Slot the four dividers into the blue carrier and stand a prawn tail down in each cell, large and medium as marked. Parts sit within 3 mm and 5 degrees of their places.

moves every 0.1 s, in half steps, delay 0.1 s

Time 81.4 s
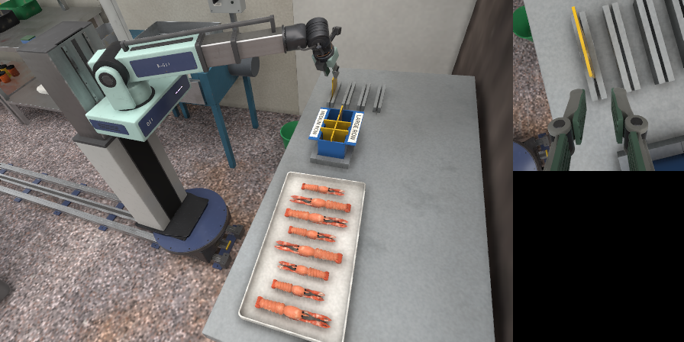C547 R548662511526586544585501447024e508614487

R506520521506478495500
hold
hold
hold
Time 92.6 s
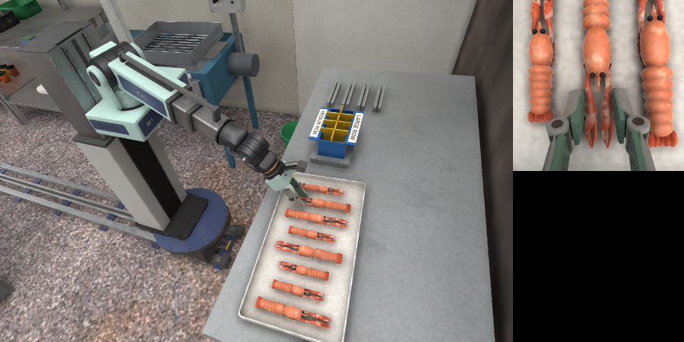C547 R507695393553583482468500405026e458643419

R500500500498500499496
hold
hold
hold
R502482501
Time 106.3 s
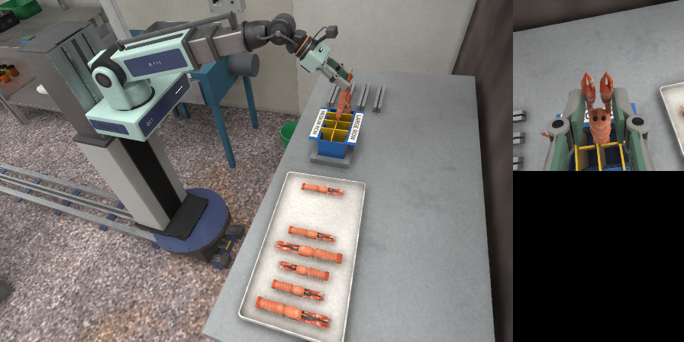C547 R547630448575559469456509411026e481599468

R514528552475488484500
R507522525486492492500
hold
hold
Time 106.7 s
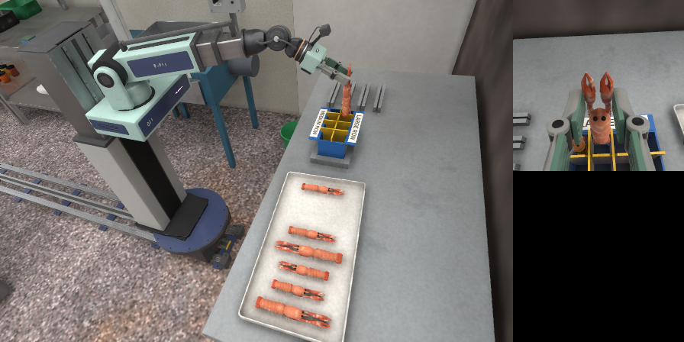C547 R548634457582548467462501407026e477609479

hold
hold
R501516498
R501534498
R501562498
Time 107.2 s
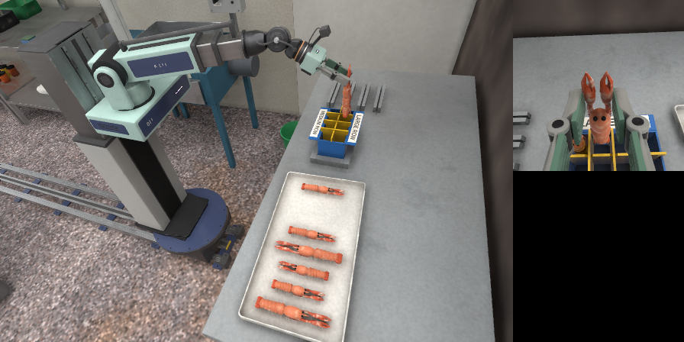C547 R549635457582548467463500407026e477610479

R498584499
R498600501
R499604502
R499590502
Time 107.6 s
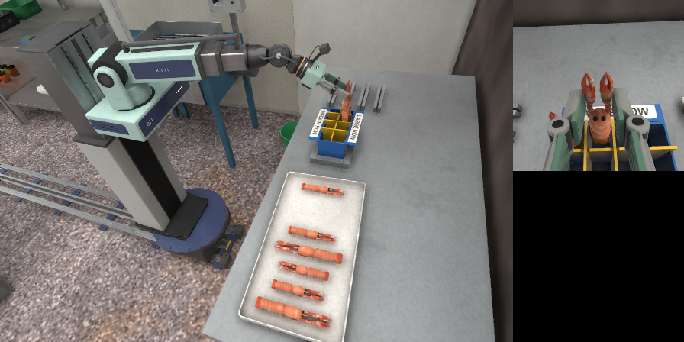C547 R548649457582547467463500407026e477620479

R499572502
R499554502
R501540502
R501524502
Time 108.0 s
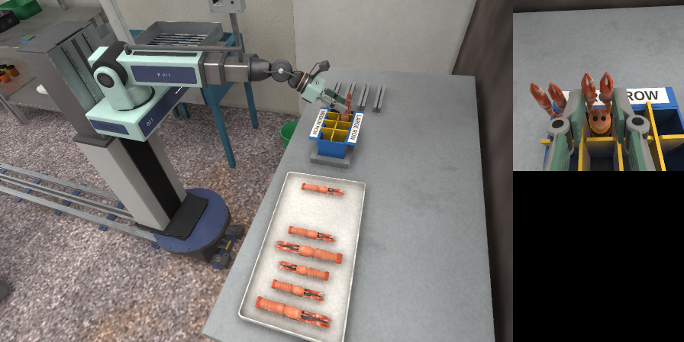C547 R548662457582547467463500407026e477631479

hold
hold
hold
R500502500500500500510
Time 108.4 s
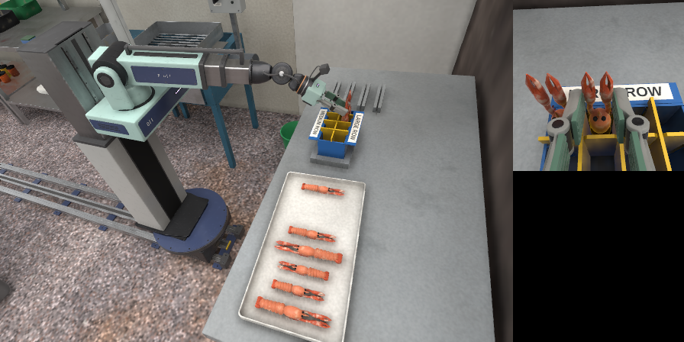C547 R549664457582547467463500407026e478633479

R500502500500500500504
hold
hold
hold
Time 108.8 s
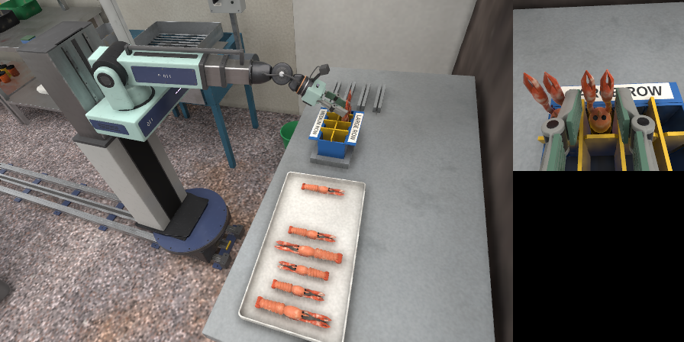C547 R549664457582547467463500407030e477634479

hold
hold
hold
hold
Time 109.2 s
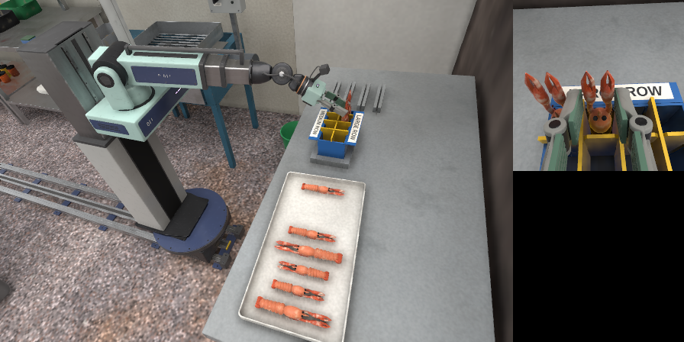C547 R549664457582547467463500407030e477634479

R486492506
R470484510
R447476503
R431478486501500502500
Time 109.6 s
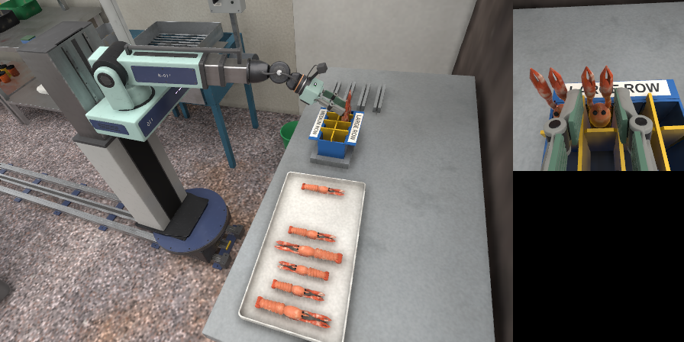C547 R546662458582547467463500407030e476633480

R423492448503500505500
R424508411504500509503
R426522383505498512500
R426526370504498514500
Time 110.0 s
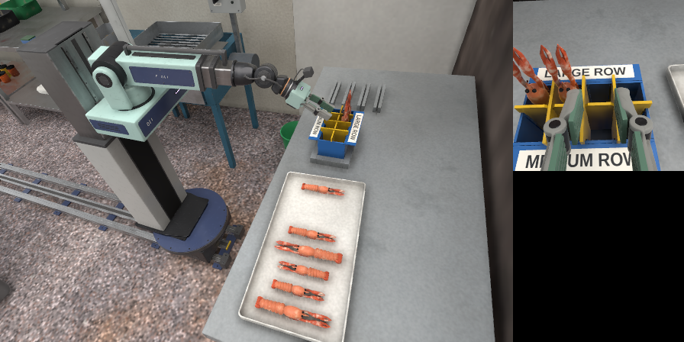C547 R534661449580551468463500407030e465630474

R424528367506498514500
R424528367506498516500
R424528369508498517500
R424528369507498519503
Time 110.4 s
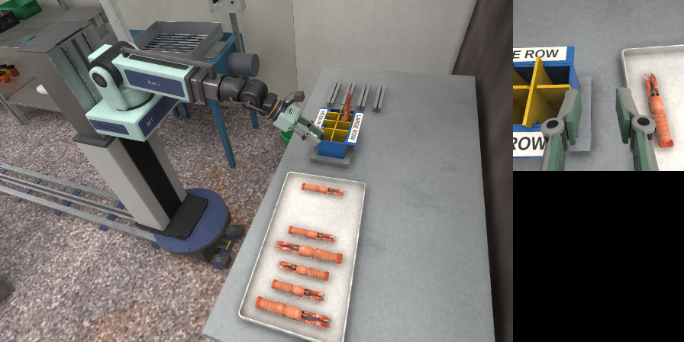C547 R522666426576558471464500407033e457630455

R424528369507498519500
R424528367506498521500
R424528367506500521500
R424528367506500521500
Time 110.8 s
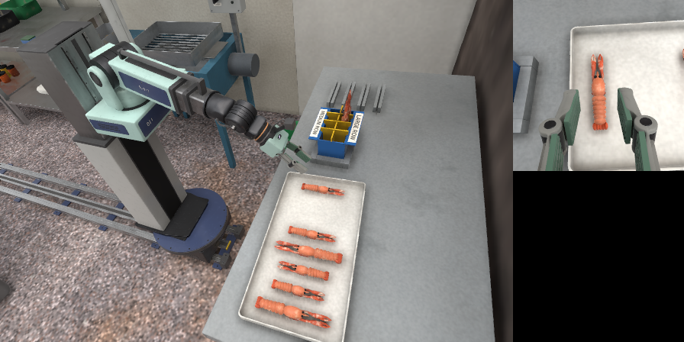C547 R509671403569567475466500406036e450630435

R424528369507500519500
R424530369507498519503
R422530367506498516500
R426532368506498516500
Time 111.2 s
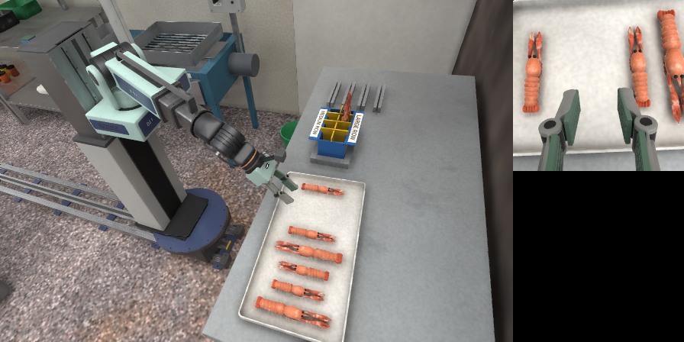C547 R497676381562575478467500406038e445630414

R437538380504500514500
R454544395505500512500
R476546424504500509500
R495542453502500507500
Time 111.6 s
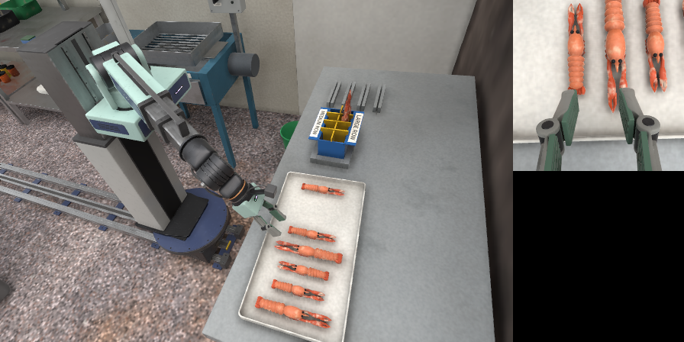C547 R488682361556580481467500405039e441633393

R504530478
hold
hold
hold
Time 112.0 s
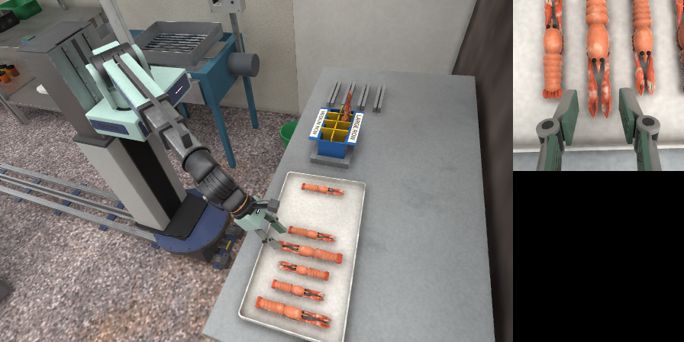C547 R488687356554582482468500405039e442637387

hold
R505506497
R510516495
R519528493
R524536490
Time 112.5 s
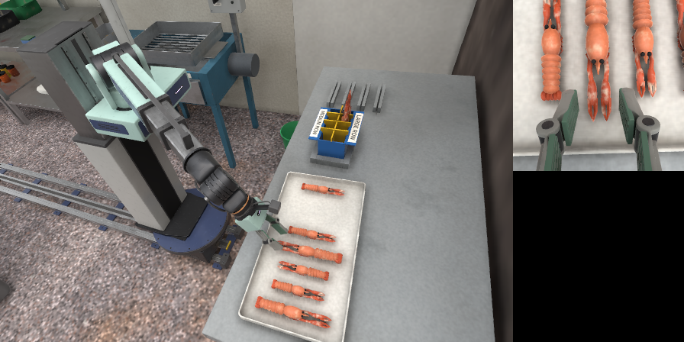C547 R489688356554582481467500405039e443638386

R526536491
R523534492
R516522496
R509512498
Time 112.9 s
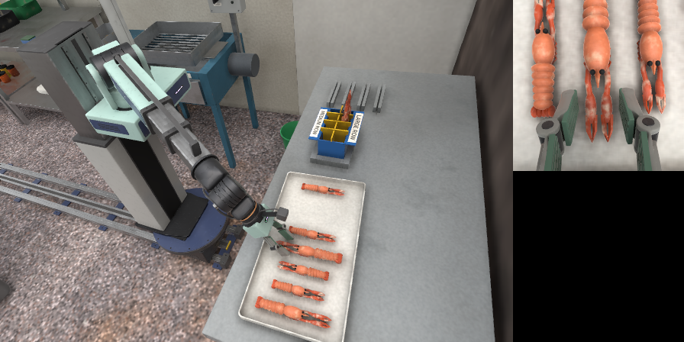C547 R493694355554582481467500405039e447643385

R502504499
hold
R500500500500500500484
hold
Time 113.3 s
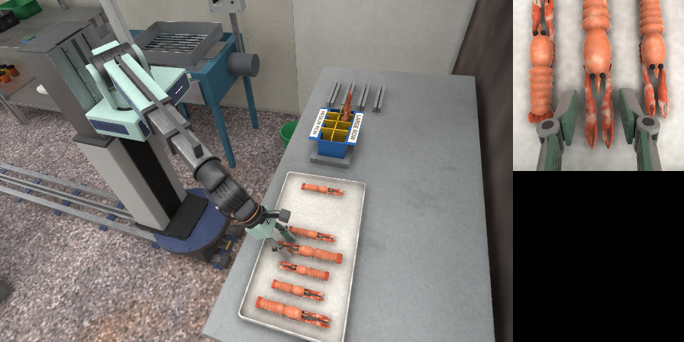C547 R494695354554582481467500405039e448644384

hold
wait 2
R500500500500500500496
hold
hold
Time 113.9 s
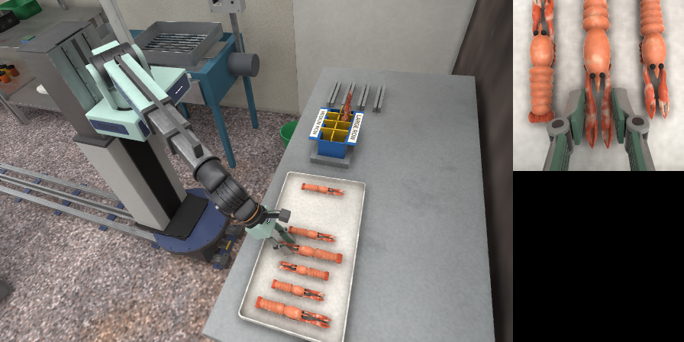C547 R494695354554582481467500405026e448644384

R500484500
R501466502499498502500
R507440512493492502500
R517422528487482502500
R529408550476468503500
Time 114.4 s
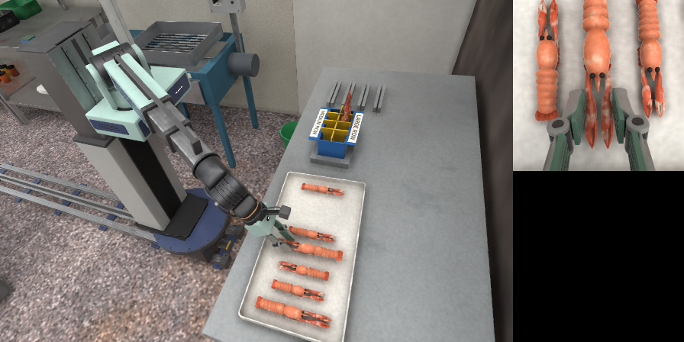C547 R494691355554582481469499405026e448640385

R539398568465454504500
R547394581456442508500
R548392585450434508500
R549394583445432509500
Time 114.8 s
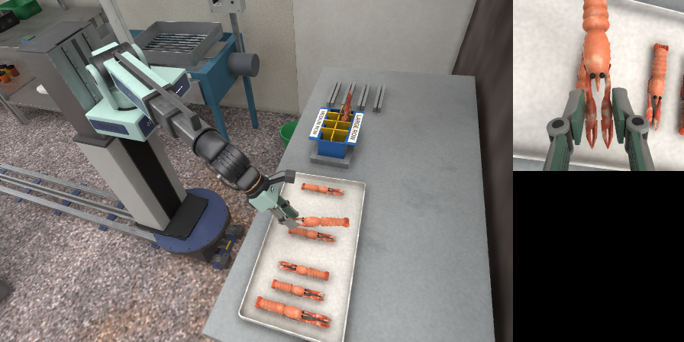C547 R499674365556580480492481402026e451627395

R547396581443432508500
R547402581443432510500
R547406581442432512500
R549412581440434512500
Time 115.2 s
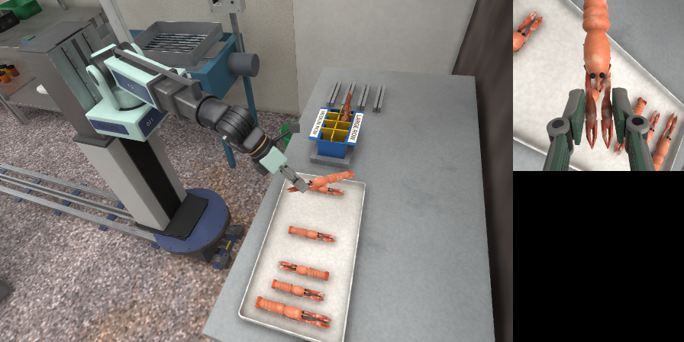C547 R507657379561576478530452418026e454614409

R547418581438434511500
R547426581438436511500
R546436578438436513500
R548444579437438515500
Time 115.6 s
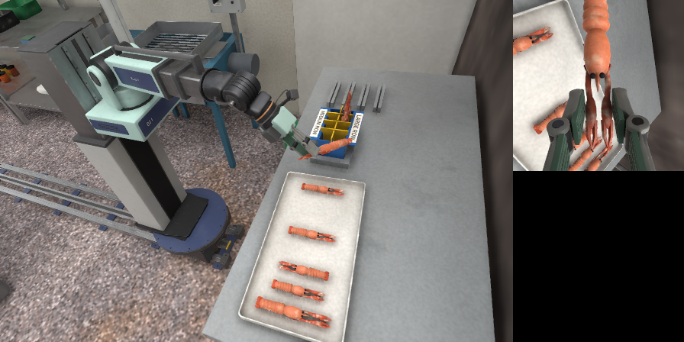C547 R515642393565572475559432457026e458604422

R548450579437438515500
R547456581435438514500
R547464581435440514500
R549472583433440516500
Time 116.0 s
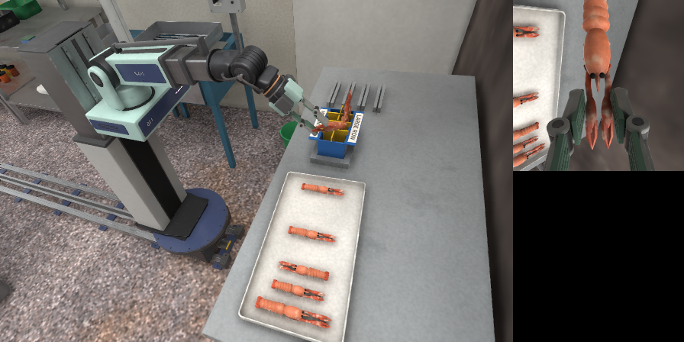C547 R522633407568568473572431507026e462599434

R550478585432442518500
R553486590432442518500
R555492595434444518500
R558498600434446518500
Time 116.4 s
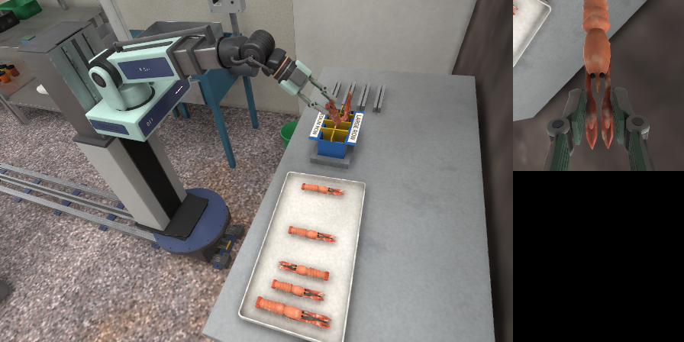C547 R530629421572563471566450556026e467598448

R561502605436450519500
R557508598443456517500
R550516585452462515500
R535524560466474511500
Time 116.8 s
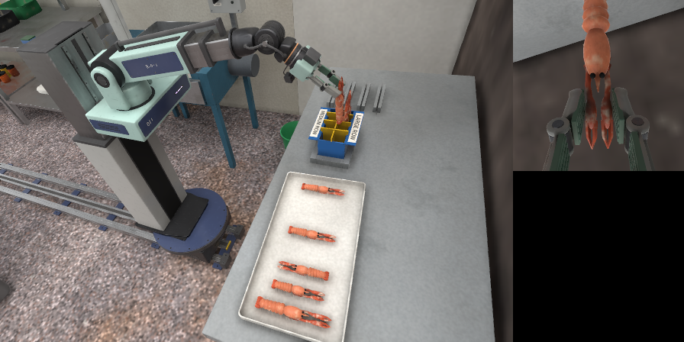C547 R540629439575559470548483586026e473600462

R522528540479484506500
R511520520491492504500
R504512507
hold
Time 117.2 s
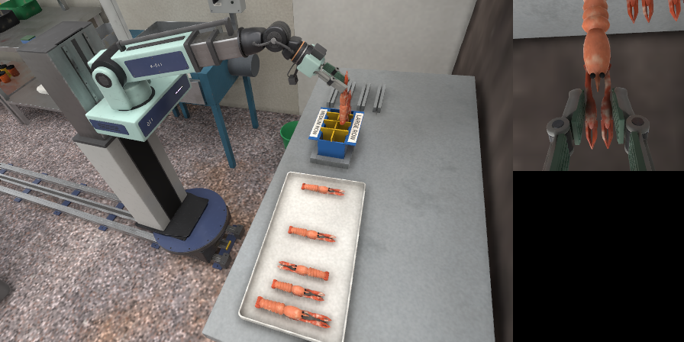C547 R544634447576558470537500593026e477604470

hold
hold
R500514500
R500534500
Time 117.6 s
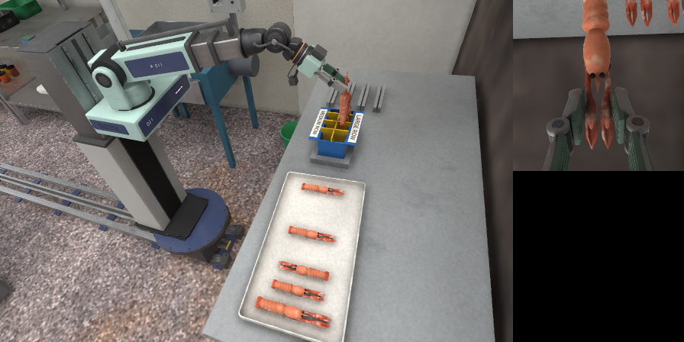C547 R544634447576558470537500593026e477604470

R500562500
R500582500
R500598500
R500602500
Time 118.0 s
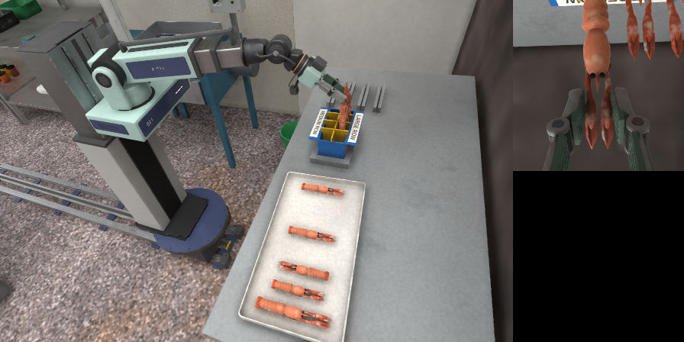C547 R545645447576558470537500593026e477611470

R498590499
R498572499
R499552502
R501538504
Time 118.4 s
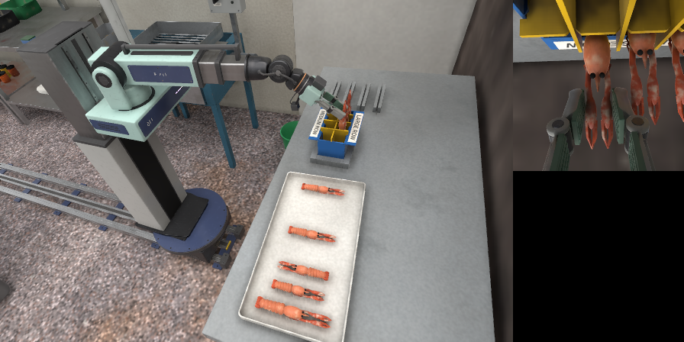C547 R545659447576558470537500593026e477624470

R501524504
hold
hold
hold
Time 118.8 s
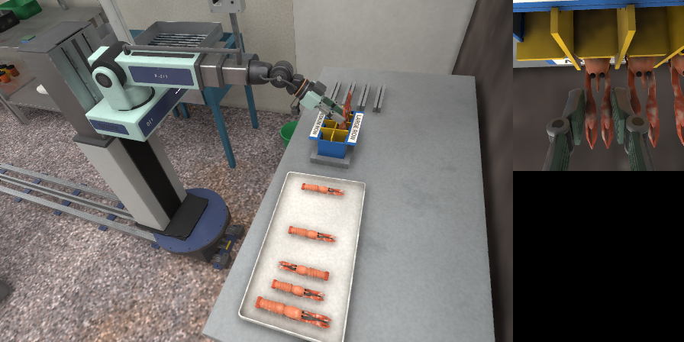C547 R545663448576558470537500593026e477628470

R500500500500500500510
R500500500502500501504
hold
hold
hold
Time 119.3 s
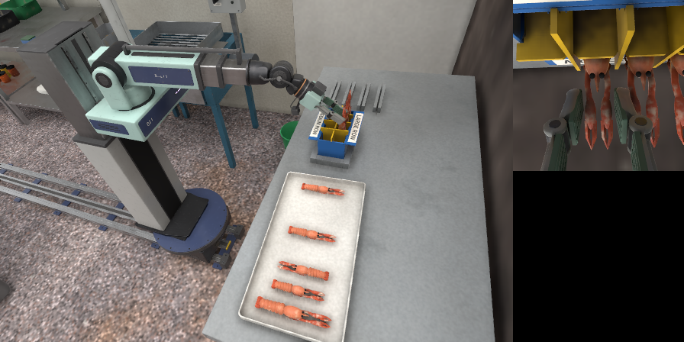C547 R545663448576558470537500593030e477628470

hold
R488490505
R472480511
R450464515501502498500
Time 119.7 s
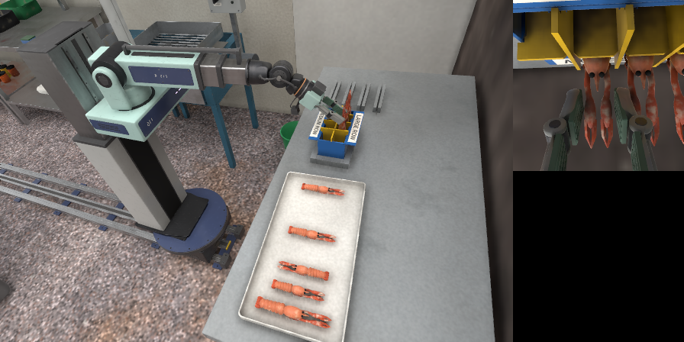C547 R544663448576558470537499593030e477628470

R435456508505506497500
R436468475524520497500
R448486437545534495500
R462506401562548495500
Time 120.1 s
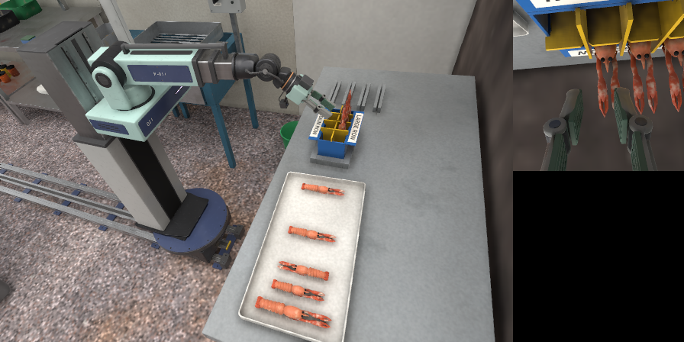C547 R534656447575559470543492590030e468623471

R470518381570554497503
R473520373571560500500
R474522369568564503500
R474524369564566508500
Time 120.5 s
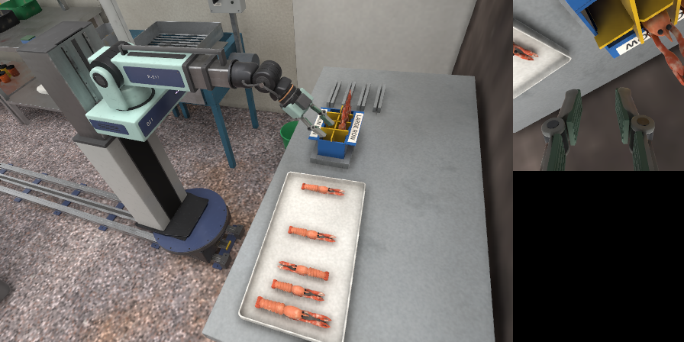C547 R529659427566571474567461563033e468619454

R472524369563568512500
R472524369560570515500
R470522368557572519500
R472522369552574521500
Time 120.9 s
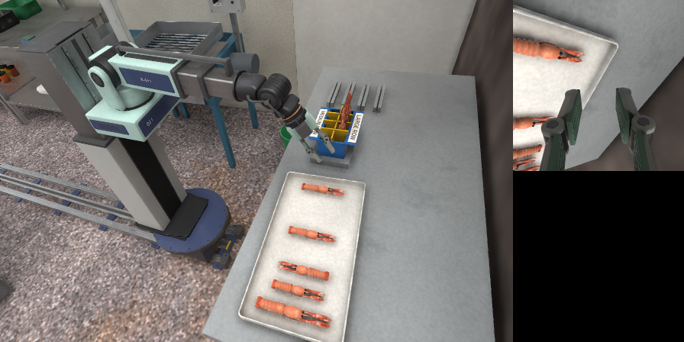C547 R525663405550584479587452515033e474616432

R470522368547576524503
R472524369542578527500
R470524368539580530500
R472522369535580531500
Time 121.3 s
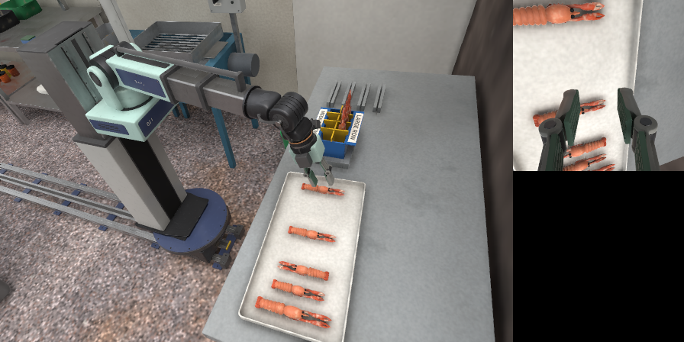C547 R521667383529595486588468464036e483614408

R470522368532582534500
R470522366525582536500
R471522364520584537500
R470522362515582540500
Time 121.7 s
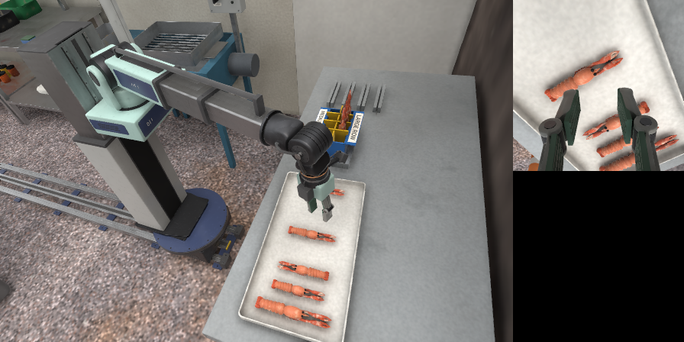C547 R517671360505600496564494424036e494614382

R468522359511582541503
R469522356506582543500
R468524353500580544500
R469526351496574543500
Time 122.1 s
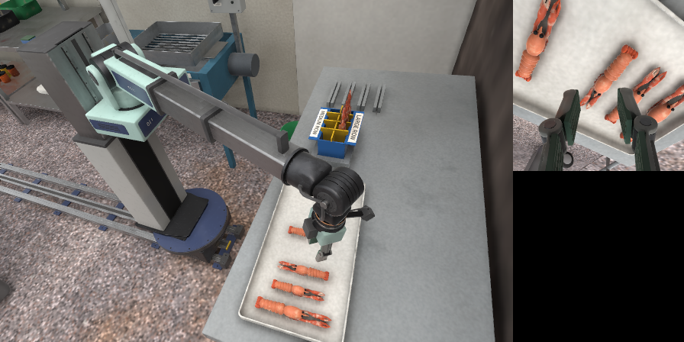C547 R512675336481598505521509403038e504618355

R469530357493566540500
R474536376492556535500
R479544400491546531500
R486548433493534523500
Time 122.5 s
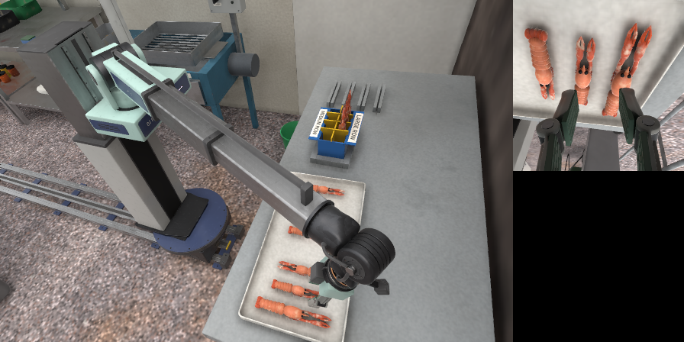C547 R508680313463592512481506402039e512625327

R492544462495522517500
R496528484497512510500
hold
hold
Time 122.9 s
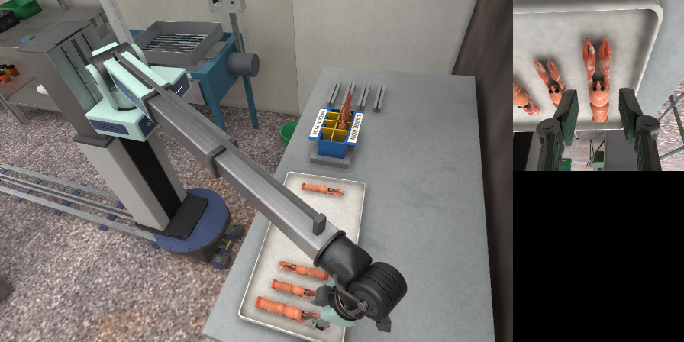C547 R507686306456588515468500405039e515634317

hold
hold
R499514502
R499530502
R499544502
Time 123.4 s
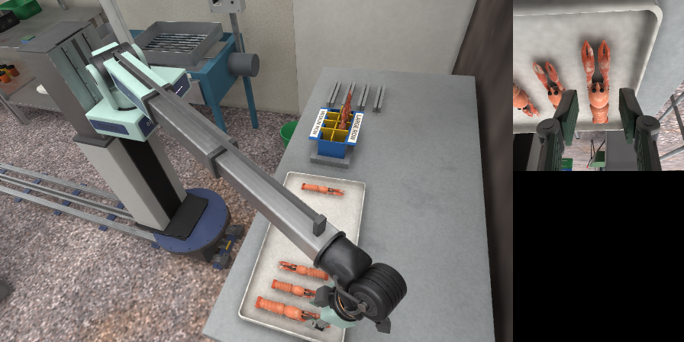C547 R506687306456588515468500405039e515635316

R500548500
R500536500
hold
R500508500
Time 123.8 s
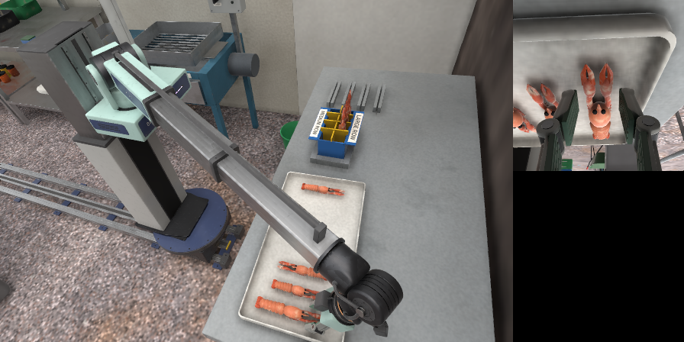C547 R506694306456588515468500405039e515642317

hold
R500500500500500500484
hold
hold
hold
